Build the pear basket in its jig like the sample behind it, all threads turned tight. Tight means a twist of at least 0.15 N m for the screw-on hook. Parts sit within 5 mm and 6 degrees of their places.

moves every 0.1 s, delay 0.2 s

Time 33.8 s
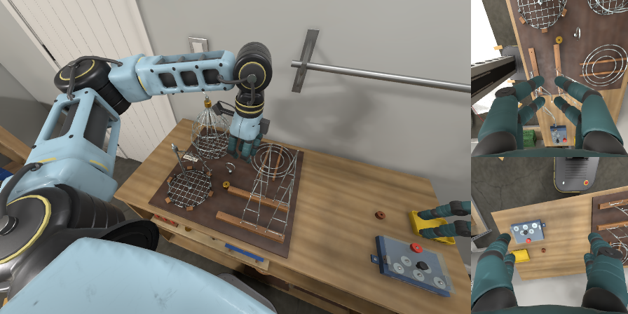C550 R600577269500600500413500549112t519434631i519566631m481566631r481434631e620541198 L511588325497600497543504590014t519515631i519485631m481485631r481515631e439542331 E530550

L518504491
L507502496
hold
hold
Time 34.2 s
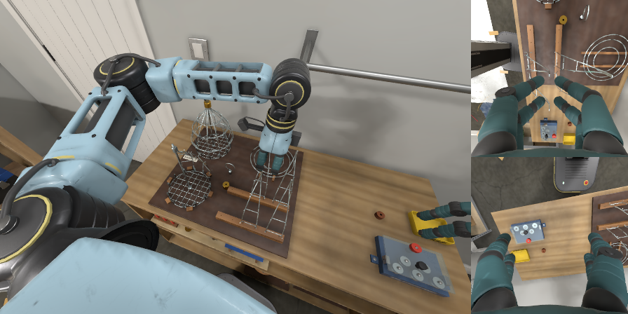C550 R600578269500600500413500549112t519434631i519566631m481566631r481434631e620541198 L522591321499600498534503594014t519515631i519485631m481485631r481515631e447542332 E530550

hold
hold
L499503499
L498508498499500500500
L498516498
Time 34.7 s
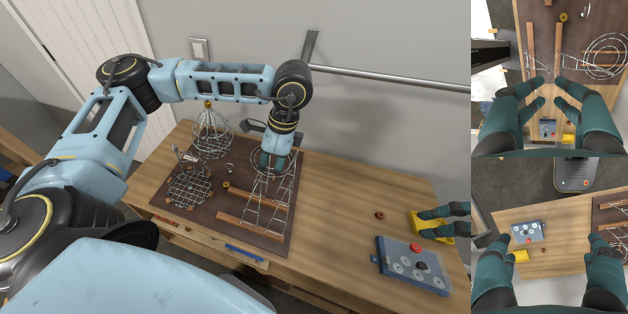C550 R600578269500600500413500549112t519434631i519566631m481566631r481434631e620541198 L523591321499600498534502594014t519515631i519485631m481485631r481515631e448542332 E530550

L498521498
L499521499
L499517499500500500500
L498510499
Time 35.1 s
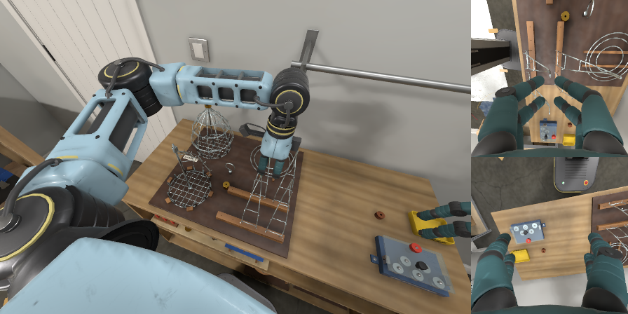C550 R600578269500600500413500549112t519434631i519566631m481566631r481434631e620541198 L523597320499600497534503594014t519515631i519485631m481485631r481515631e447545332 E530550

hold
hold
Lt500495500i500506500m500504501r500496500
hold
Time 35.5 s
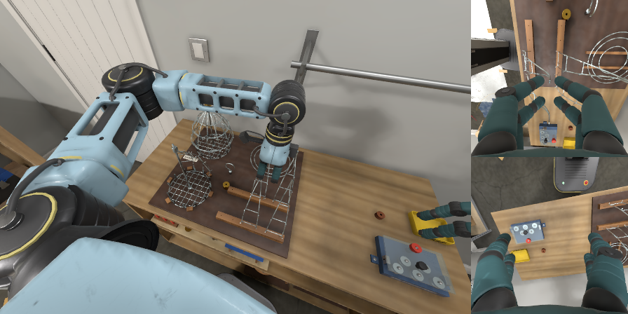C550 R600578269500600500413500549112t519434631i519566631m481566631r481434631e620541198 L523600320499600497534504594014t519515631i519485631m481485631r481515631e447546332 E530550

Lt500495500m500504500r500496500
Lt500495500i500506500m500505500r500496500
Lt500495500i500506500m500506500r500496500
Lt500495500r500496500
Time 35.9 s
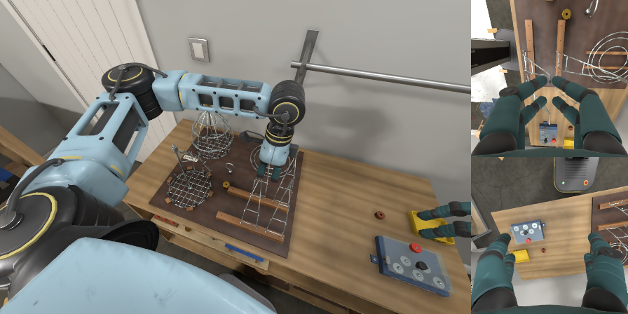C550 R600578269500600500413500549112t519434631i519566631m481566631r481434631e620541198 L523600320499600497534504594004t519510631i519490631m481489631r481512631e447546332 E530550

L499500499t500500499i500501499m500505500r500495500
Lt500501499
Lt500494498i500510496m500507497r500494498
Lt500489495i500517492m500514492r500488493
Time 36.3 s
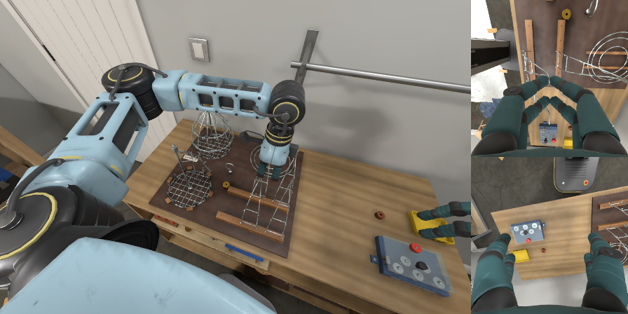C550 R600578269500600500413500549112t519434631i519566631m481566631r481434631e620541198 L523600320499600497534504594001t519509631i519492631m481494632r481507632e447546332 E530550

L499499499t500485493i500521489m500520488r500482489
L499496499
L499492499t500487494i500521489m500518490r500483491
L499487500
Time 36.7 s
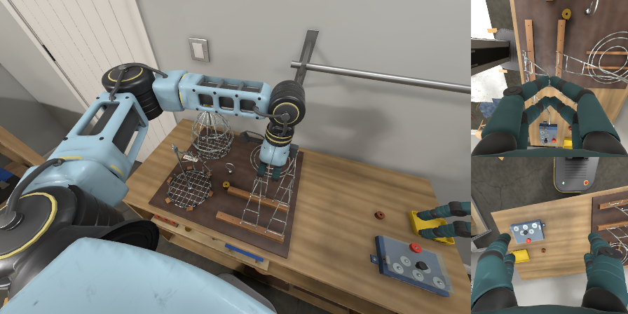C550 R600578269500600500413500549112t519434631i519566631m481566631r481434631e620541198 L523600320499600497534504594000t519506630i519493631m481496631r481506630e447546332 E530550

L499485500
L499484500
L499485499
L499489499
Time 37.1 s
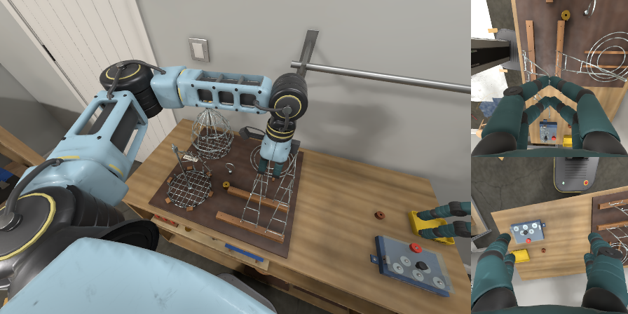C550 R600578269500600500413500549112t519434631i519566631m481566631r481434631e620541198 L523595320499600497534504594000t519506631i519494631m481496631r481506630e447544332 E530550

hold
hold
hold
hold
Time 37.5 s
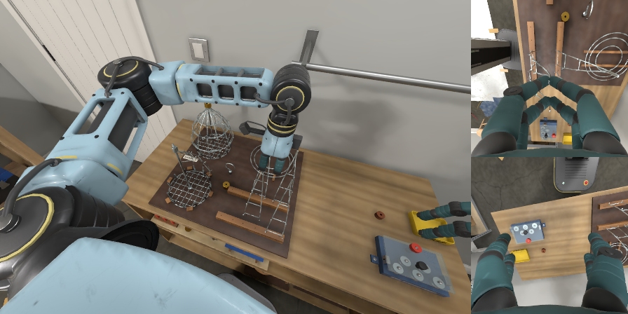C550 R600578269500600500413500549112t519434631i519566631m481566631r481434631e620541198 L523593320499600497534503594000t519506631i519493632m481496631r481506630e447543332 E530550

hold
hold
L498499500
hold
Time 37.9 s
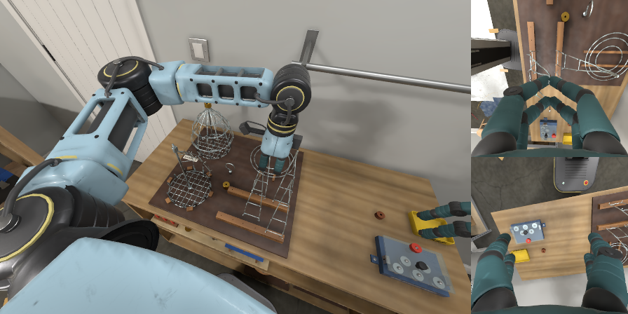C550 R600578269500600500413500549112t519434631i519566631m481566631r481434631e620541198 L523593320499600497534504594000t519506631i519493632m481496631r481506630e447543332 E530550

hold
hold
L498498499
L497496499500501500500
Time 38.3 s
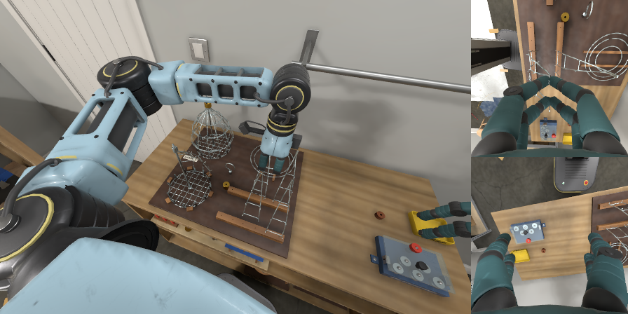C550 R600578269500600500413500549112t519434631i519566631m481566631r481434631e620541198 L523593320499600497534504594000t519506631i519493632m481496631r481506630e447543332 E530550

L494493499500503500500
L490490499500505500500
L483488499500509500500
L476487499500512500500
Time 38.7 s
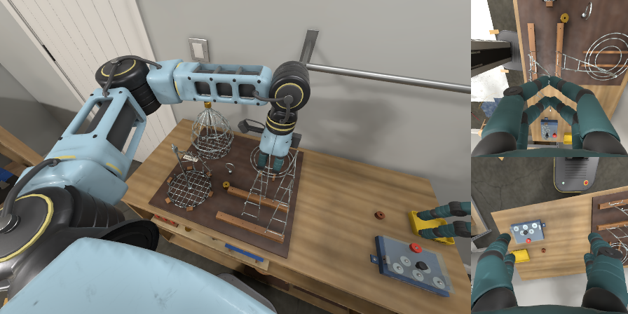C550 R600578269500600500413500549112t519434631i519566631m481566631r481434631e620541198 L521591320499600497537504593000t519506631i519493632m481496631r481506630e446543332 E530550

L467487499500517500500
L459488499500520501500
L452490499500524501500
L447493500500526501500
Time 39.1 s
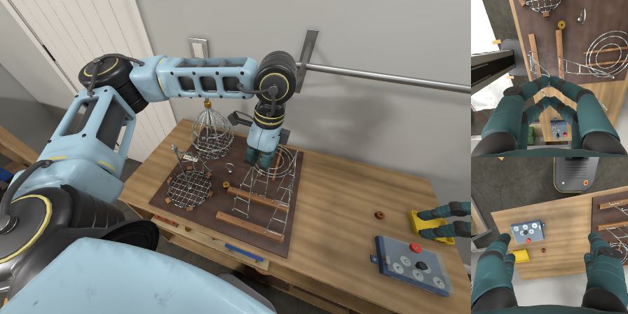C550 R600578269500600500413500549112t519434631i519566631m481566631r481434631e620541198 L510587320498600497555503584000t519506631i519493632m481496631r481506630e437542331 E530550

L444496500499528501500
L442498500499529501500
L441499501499529501500
L440500503500529501500
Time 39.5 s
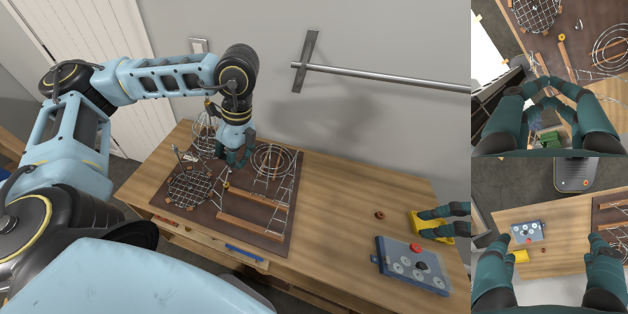C550 R600578269500600500413500549112t519434631i519566631m481566631r481434631e620541198 L494585320498600498576503565000t519506631i519493632m481496631r481506630e420544325 E530550

L440500505500529501500
L440500508500529501500
L442499511500529502500
L444498515500529502500
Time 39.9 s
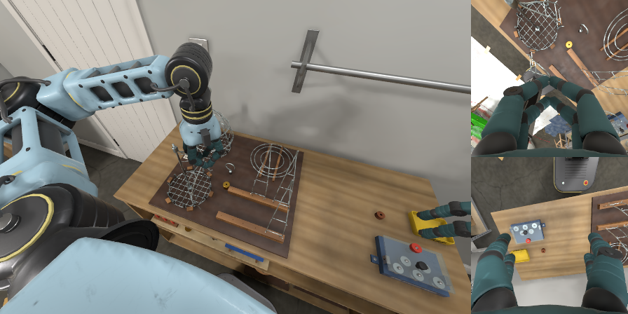C550 R600578269500600500413500549112t519434631i519566631m481566631r481434631e621541198 L472585322497600499595503532000t519506631i519493632m481496631r481506630e402547312 E530550

L447499520500529502500
L450500524500528501500e477508465
L455502527500527501500e483508473
L461504527500525501500e488507480
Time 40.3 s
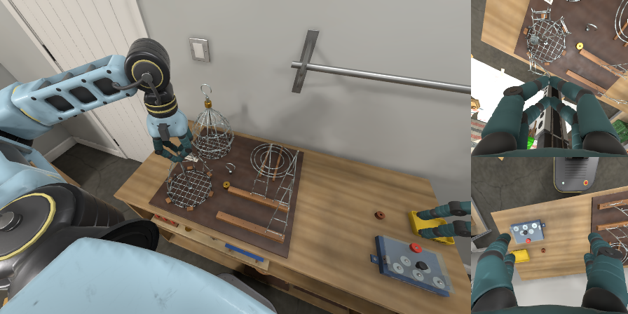C550 R600578270500600500413500549112t519434631i519566631m481566631r481434631e621541198 L456585328496600500600504504000t519506631i519493632m481496631r481506630e391549298 E530550

L469506526500523501500e493503488
L476508523500519501500e496501493
L483508519501515501500e498501497
L489508514501511501500e499501499
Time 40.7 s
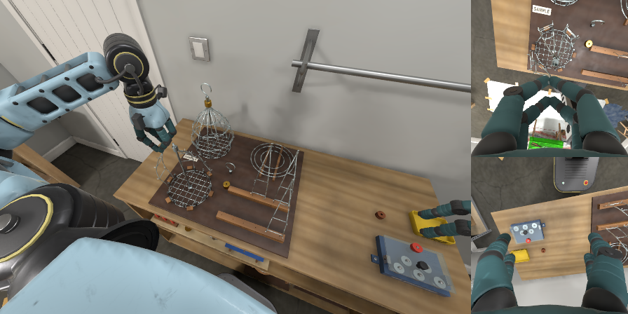C550 R600577270500600500413500549112t519434631i519566631m481566631r481434631e621541198 L445586337496600500597504476000t519506631i519493632m481496631r481506630e388550292 E530550

L494506509501507501500e500501501
L497504505
L499502501501502500500
L500501500
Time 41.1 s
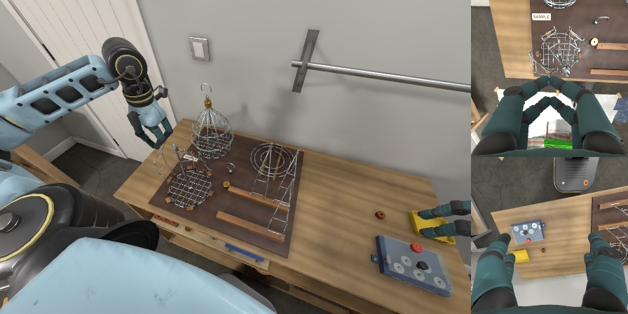C550 R600577270500600500413500549112t519434631i519566631m481566631r481434631e621541198 L442589341495600501594505467000t519506631i519493632m481496631r481506630e388550292 E530550

hold
hold
hold
hold
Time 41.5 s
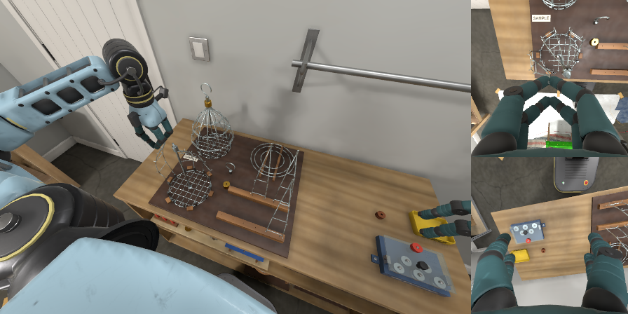C550 R600577270500600500413500549112t519434631i519566631m481566631r481434631e621541198 L442589341495600502594505466000t519506631i519493632m481496631r481506630e388550292 E530550

hold
L501499498
hold
L501499498
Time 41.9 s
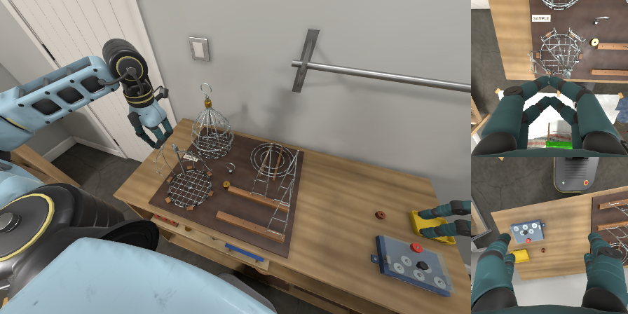C550 R600577270500600500413500549112t519434631i519566631m481566631r481434631e621541198 L442589341495600502594505466000t519506631i519493632m481496631r481506630e388550292 E530550

Lt500488495i500522488
hold
hold
hold
